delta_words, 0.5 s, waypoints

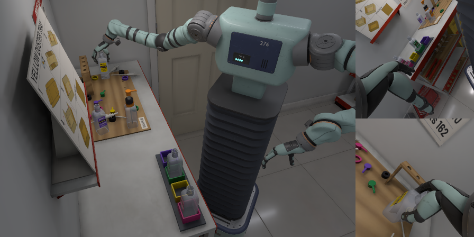R -418 718 1333, 0 100 0, -95 0 -31, 46, tips 13 9 104, 18 68 105, 3 68 105. L 356 696 580, 0 100 0, 100 0 4, 81, tips 13 10 103, 18 -89 104, 3 -90 105. Base. Camera 879, 1 65 76, 100 -1 0

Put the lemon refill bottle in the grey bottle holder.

R right 25 up 93 near 167 ccw 21 close 15t501511499i500494499m500495499 L right 0 B500500500
